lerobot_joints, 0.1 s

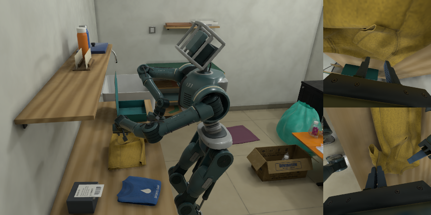R joints 93 29 -125 138 -137 77 31, 320 -106 66, 40 1 -91, 91 0 40, 4. L joints 68 7 -89 67 -84 47 -42, 494 -134 46, -1 -64 -77, 100 -2 0, 40. Torso joints 406. Base. Camera 438 1266 866, -13 -90 -42, -99 14 0
{"right_j1.pos": 93.0, "right_j2.pos": 28.6, "right_j3.pos": -124.8, "right_j4.pos": 138.3, "right_j5.pos": -136.8, "right_j6.pos": 77.3, "right_j7.pos": 31.2, "right_grip.pos": 3, "left_j1.pos": 67.9, "left_j2.pos": 7.1, "left_j3.pos": -89.0, "left_j4.pos": 66.7, "left_j5.pos": -83.9, "left_j6.pos": 46.8, "left_j7.pos": -42.1, "left_grip.pos": 36, "t1.pos": 406.0, "forward.pos": 0.0, "left.pos": 0.0, "turn_left.pos": 0.0}

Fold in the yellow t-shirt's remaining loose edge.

{"right_j1.pos": 92.8, "right_j2.pos": 28.6, "right_j3.pos": -124.9, "right_j4.pos": 137.6, "right_j5.pos": -136.6, "right_j6.pos": 76.7, "right_j7.pos": 30.7, "right_grip.pos": 5, "left_j1.pos": 69.6, "left_j2.pos": 8.5, "left_j3.pos": -88.5, "left_j4.pos": 69.1, "left_j5.pos": -83.6, "left_j6.pos": 48.1, "left_j7.pos": -40.6, "left_grip.pos": 36, "t1.pos": 406.0, "forward.pos": -0.1, "left.pos": 0.0, "turn_left.pos": 0.0}
